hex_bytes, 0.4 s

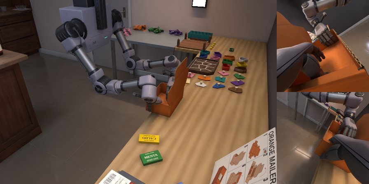R 65 712 982, -11 99 10, 45 -4 89, 9, tips 14 49 124, 23 72 125, 5 74 125, -13 71 121, -34 74 109. L 197 703 1103, -8 94 -32, 27 33 91, 47, tips 15 -16 124, 23 -78 125, 5 -78 125, -14 -78 122, -35 -78 109. Base. Camera 1551, 0 51 86, 100 0 0

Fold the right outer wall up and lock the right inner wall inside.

8067FC82B7F38817FFFEB8008008008008008008008008008018118018008008008008008008008008008537F57F4803800800800800800800800800800800800800800800800
